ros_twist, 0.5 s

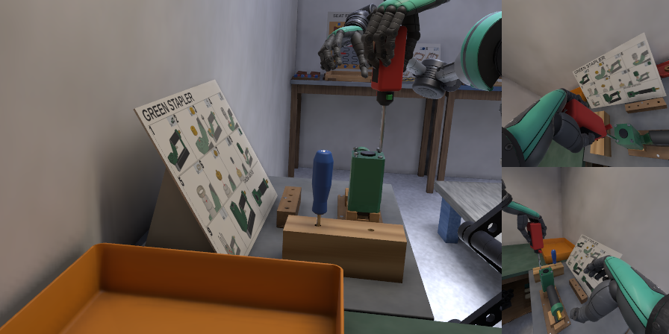R 422 -221 1095, -1 63 -78, 88 37 29, 74, tips 15 2 124, 21 91 126, 4 91 126, -13 92 121, -27 90 109. L 459 74 1128, 15 4 -99, -98 -12 -15, 36, tips 10 -18 124, 23 -69 125, 7 -70 126, -13 -61 121, -28 -66 110. Base. Camera 805 917 1186, -13 -95 -27, -99 13 2

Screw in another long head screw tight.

right_twist: {linear: {x: 0.000, y: 0.000, z: 0.000}, angular: {x: 0.00, y: 0.00, z: 0.00}}
right_gripper: {position: 0.074}
right_thumb: {thumb_x: 0.000, thumb_y: 0.000, thumb_z: 0.000}
right_index: {index_x: 0.000, index_y: 0.000, index_z: 0.000}
right_middle: {middle_x: 0.000, middle_y: 0.000, middle_z: 0.000}
right_ring: {ring_x: 0.000, ring_y: 0.000, ring_z: 0.000}
right_little: {little_x: 0.000, little_y: 0.000, little_z: 0.000}
left_twist: {linear: {x: 0.006, y: -0.013, z: 0.007}, angular: {x: 0.00, y: 0.00, z: -0.20}}
left_gripper: {position: 0.021}
left_thumb: {thumb_x: 0.005, thumb_y: 0.001, thumb_z: 0.000}
left_index: {index_x: 0.000, index_y: 0.000, index_z: 0.000}
left_middle: {middle_x: 0.000, middle_y: 0.000, middle_z: 0.000}
left_ring: {ring_x: 0.000, ring_y: -0.003, ring_z: 0.001}
left_little: {little_x: 0.000, little_y: 0.000, little_z: 0.000}
cmd_vel: {linear: {x: 0.000, y: 0.000}, angular: {z: 0.000}}
